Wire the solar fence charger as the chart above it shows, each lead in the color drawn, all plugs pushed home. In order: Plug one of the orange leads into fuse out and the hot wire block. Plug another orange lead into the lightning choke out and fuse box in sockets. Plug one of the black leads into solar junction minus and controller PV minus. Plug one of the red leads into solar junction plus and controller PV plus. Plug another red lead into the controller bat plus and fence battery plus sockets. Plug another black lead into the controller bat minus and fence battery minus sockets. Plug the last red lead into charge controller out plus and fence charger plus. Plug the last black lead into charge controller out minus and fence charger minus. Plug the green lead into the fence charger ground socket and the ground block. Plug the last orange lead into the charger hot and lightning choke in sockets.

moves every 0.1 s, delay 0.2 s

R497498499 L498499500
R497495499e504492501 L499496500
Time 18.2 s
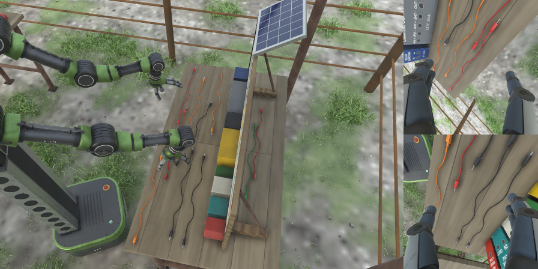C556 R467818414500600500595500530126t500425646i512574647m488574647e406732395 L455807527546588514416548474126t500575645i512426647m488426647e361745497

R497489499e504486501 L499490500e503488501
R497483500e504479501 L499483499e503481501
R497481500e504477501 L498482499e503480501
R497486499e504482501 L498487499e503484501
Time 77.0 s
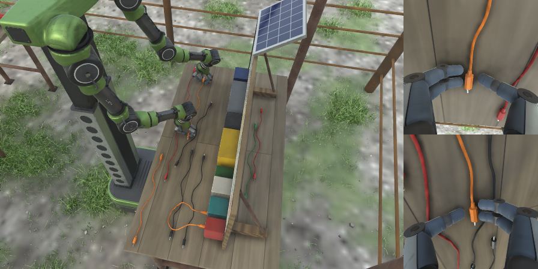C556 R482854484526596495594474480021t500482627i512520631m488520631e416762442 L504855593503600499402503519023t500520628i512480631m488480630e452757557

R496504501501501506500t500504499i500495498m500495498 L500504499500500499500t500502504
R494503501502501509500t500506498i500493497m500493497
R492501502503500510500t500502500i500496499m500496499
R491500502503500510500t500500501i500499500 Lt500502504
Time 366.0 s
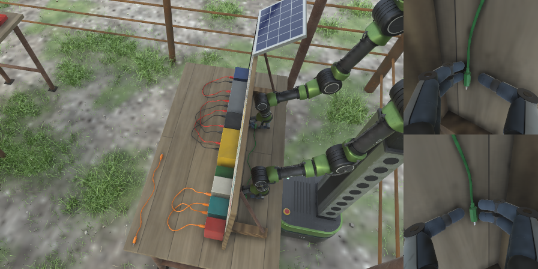C556 R583854497474596506406474522021t500482627i512520630m488520630e658759501 L561853389462592509590539479026t500518628i512475641m488475641e645761392

R516500495498503494500i500492497 L518501498498495490500i500508498m500508498
R517498495498503494500t500493506i500503503m500503503 L519500498498495489500i500513499m500513499
R516498495498503494500t500490507i500506504m500505504 L519501497498495489500t500498500i500501499m500502499
R515499495498503493500t500489507i500507504m500505504 L517501498498496489500t500498500i500500499m500501499
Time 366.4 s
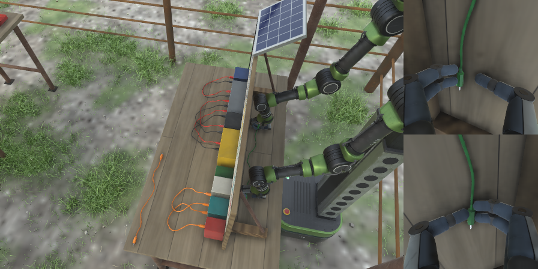C556 R587855496481598505405481526006t500489624i512512627m488513628e659759501 L565854388472596505595528483024t500516628i512475631m488474631e643761392

R515501496498504493500t500492504i500503501m500502501 L516501498498496489500t500494499m500499499
R515502496498504493500m500500499 L515500498498496489500i500501500
R515502496498504494500t500494503i500499499 L514500498498494490500t500501500i500501500
R514503496498506494500t500494503 L514501499498493491500i500502500m500502500
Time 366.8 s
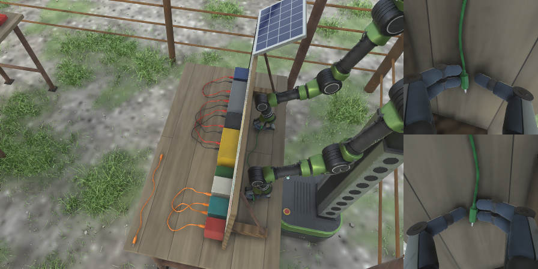C556 R593854494490599503405490530018t500483629i512518631m488518631e659759501 L572855388487599502598513488017t500511627i512477630m488477630e640760392

R511504498498508496500 L511501499499492493500t500502500
R507505499499509497500 L507502499500491496500t500500499i500502499m500502499
R504505500499508499500t500494503 L502502500500491498500t500499499m500502499
R503505500500505500500 Li500502499m500502499
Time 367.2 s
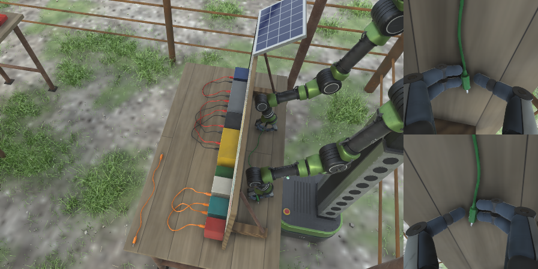C556 R596855493496600502407495537018t500483629i512517631m488517631e659759501 L576855387495600500600505496017t500513627i512479630m488479630e638759392

R502505500500503500500t500493504 L500501501500497500500t500499500
Lm500502500
Lm500501500
Rt500493505
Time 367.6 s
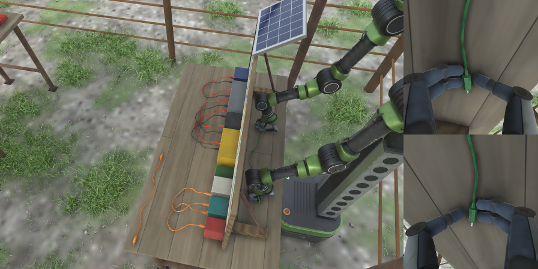C556 R596855493497600501410496543017t500483628i512517631m488517631e659759501 L576856387496600500600504503014t500512626i512480629m488480629e637759392

Rt500492505 Lt500501501
Li500499500m500499500
Rt500502502i500495500m500495500 Lt500494499i500502499m500501499
Rt500503501 Lt500491498i500504499m500503499
Rt500503501i500495500m500495500 Lt500492497m500504498
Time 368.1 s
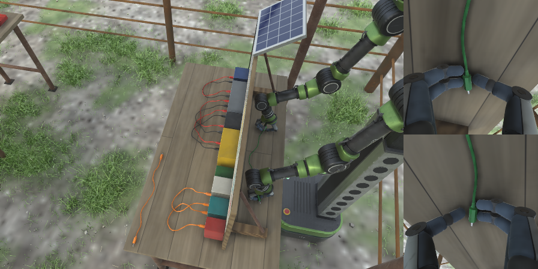C556 R596855493497600501410497543017t500483628i512516631m488516631e658759501 L576856387496600500600504503013t500510626i512481629m488481629e637759392

Rt500503502i500495500m500495500 Lt500493498i500505499m500505499
Rt500498502i500495500m500495500 Lt500493497i500506498m500507498
Rt500499501i500499499m500499499
Rt500505498i500495497m500495497 Lt500493497i500507498
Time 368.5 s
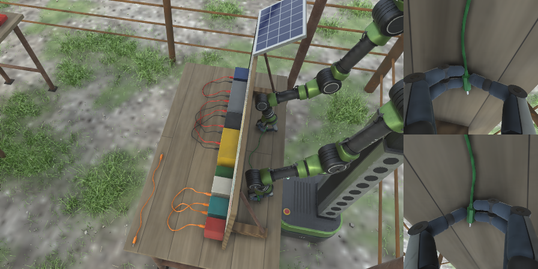C556 R596855493497600501410497543008t500486628i512511631m488512631e659759501 L576856387496600500600504503006t500505625i512482629m488481629e637759392

Rt500510495i500492495m500492495 Lm500508498
Rt500511495i500491495m500491495
Lt500493496
L501501500
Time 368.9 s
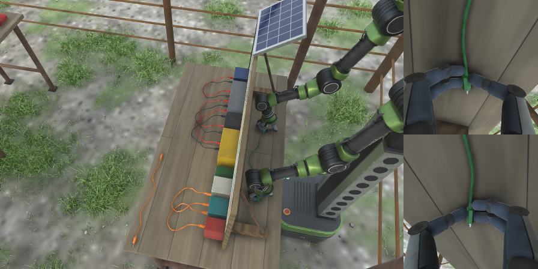C556 R596855493497600501410497543006t500487627i512510630m488511630e659759501 L576856387496600500600504503006t500505626i512482629m488482629e637759392

hold
hold
R501495500 L501493500
R502487499500500501500 L502485501500500501500
R506476496500500504500 L507475503500500506500
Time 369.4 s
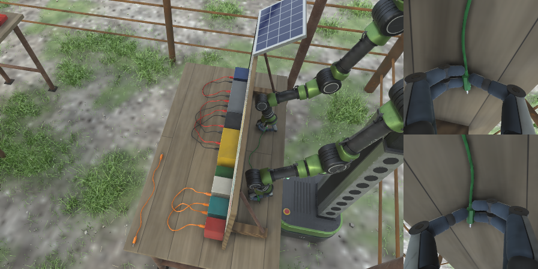C556 R596855493497600502410496543006t500488627i512510630m488511630e659759501 L576855387496600500600504503006t500505626i512482629m488482630e637759392

R512468492499500506500 L515469505500500511500
R523464492499499509500 L527465508500501515500
R531464495500497510500 L536464511501502516500
R541467502501495511500 L544467516501504513500
